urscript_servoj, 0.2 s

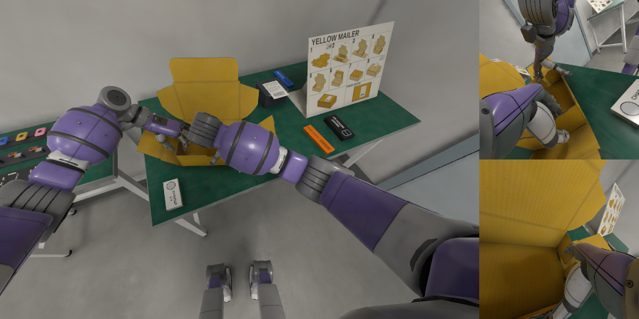R joints 66 6 -65 91 8 -110 99, 484 13 828, -5 6 -100, 76 -65 -7, 96, tips 18 -36 106, 22 129 108, 4 131 108, -13 131 104. L joints 63 36 -33 73 87 -85 -74, 502 194 837, -5 -7 -100, -1 100 -7, 29, tips 15 -23 124, 20 -66 126, 4 -67 125, -13 -65 122. Torso joints 447. Base. Head -4 59. Camera 147 -5 1316, 52 -4 -86, -7 -100 0
servoj([1.1536, 0.1050, -1.1334, 1.5835, 0.1314, -1.9201, 1.7216]) # right
rq_move(0) # right
set_thumb([0.018, -0.036, 0.106]) # right
set_index([0.022, 0.129, 0.108]) # right
set_middle([0.004, 0.131, 0.108]) # right
set_ring([-0.013, 0.131, 0.104]) # right
servoj([1.0920, 0.6336, -0.5812, 1.2793, 1.5214, -1.4898, -1.2876]) # left
rq_move(179) # left
set_thumb([0.015, -0.023, 0.124]) # left
set_index([0.020, -0.066, 0.126]) # left
set_middle([0.004, -0.067, 0.125]) # left
set_ring([-0.013, -0.065, 0.122]) # left
set_torso([0.447])
set_base([0.000, 0.000, 0.0000])
set_head([-0.0693, 1.0285])

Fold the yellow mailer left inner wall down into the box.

servoj([1.1534, 0.1028, -1.1323, 1.5780, 0.1318, -1.9215, 1.7239]) # right
set_thumb([0.016, -0.036, 0.105]) # right
set_index([0.016, 0.133, 0.105]) # right
set_middle([0.007, 0.126, 0.110]) # right
servoj([1.1301, 0.5989, -0.5728, 1.1974, 1.5094, -1.4582, -1.4775]) # left
rq_move(151) # left
set_thumb([0.016, -0.019, 0.124]) # left
set_index([0.021, -0.074, 0.125]) # left
set_middle([0.004, -0.073, 0.125]) # left
set_ring([-0.013, -0.074, 0.122]) # left
set_base([0.000, 0.000, -0.0001])
